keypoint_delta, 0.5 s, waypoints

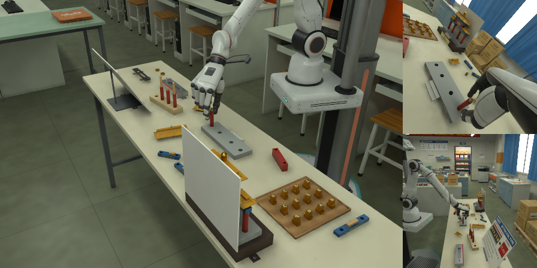R 25 700 1319, -4 100 -6, -50 -7 -86, 22, tips 21 36 177, 22 97 178, 9 63 100, -14 58 89, -30 56 80. Base. Camera 781, -1 52 86, 100 2 0

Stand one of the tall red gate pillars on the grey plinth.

R485453516499500496502501505t500500500i500499500m500500504r500499505l501500504 B500500500
